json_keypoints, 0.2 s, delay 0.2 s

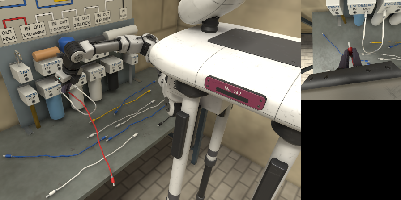R 714 228 318, 42 10 -90, 22 -98 -1, 12. Base. Camera -154 637 855, 54 -63 -55, -74 -67 3
{"arm": {"points": [663.3, 215.7, 426.4, 710.6, 243.5, 318.5, 717.7, 212.1, 318.3]}, "base": [0.0, 0.0, 0.000]}

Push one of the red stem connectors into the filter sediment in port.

{"arm": {"points": [743.4, 188.9, 352.4, 795.0, 200.9, 244.3, 795.4, 180.6, 244.1]}, "base": [0.1, 0.0, 0.000]}
